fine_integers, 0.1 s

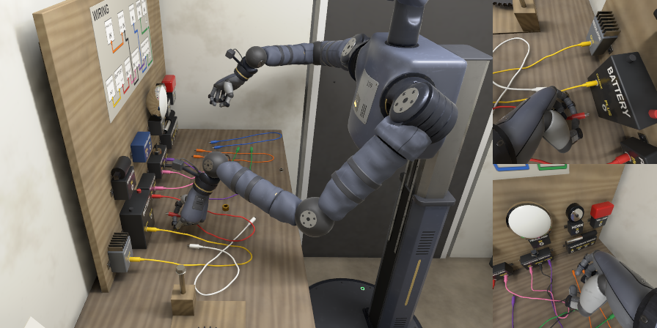R 523 -340 234, 26 47 -84, 69 -70 -17, 10, tips 18 29 107, 18 65 108, 6 43 75, -10 40 66, -21 39 60. L 643 42 44, 57 -48 -67, -3 -82 57, 1, tips 17 -34 107, 20 -55 107, 7 -45 63, -10 -43 56, -22 -42 51. Base. Camera 466 983 781, -3 -86 -51, -100 3 1
52316,-34005,23384,-25356,-9743,-6113,1037,1758,2890,10673,1767,6545,10761,618,4310,7452,-986,4021,6603,-2138,3875,5985,64272,4158,4421,24262,2069,7724,74,1727,-3425,10654,2019,-5521,10744,685,-4477,6259,-1040,-4332,5610,-2179,-4153,5086,0,0,0

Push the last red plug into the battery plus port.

52279,-33965,23402,-25354,-9750,-6119,1091,1759,2884,10674,1769,6514,10748,616,4282,7396,-991,4030,6609,-2115,3877,5989,65432,4224,4286,24259,2093,7737,28,1836,-4575,10009,2088,-4497,10140,685,-4479,6252,-1061,-4359,5597,-2119,-4083,5104,0,0,0
